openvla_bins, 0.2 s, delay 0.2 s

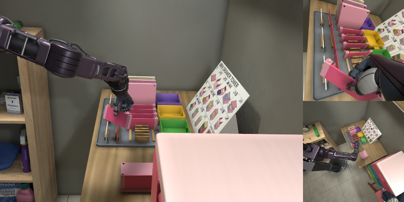R -136 48 1315, -35 88 30, 61 -3 79, 0, tips 12 33 105, 20 45 105, 5 44 106, -9 35 48, -18 35 44. Base. Camera 1525, 5 -91 -42

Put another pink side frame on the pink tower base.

136 133 117 117 171 134 0 129 128 127 128 128 128 128 128 128 128 128 128 128 128 128 128 128 128
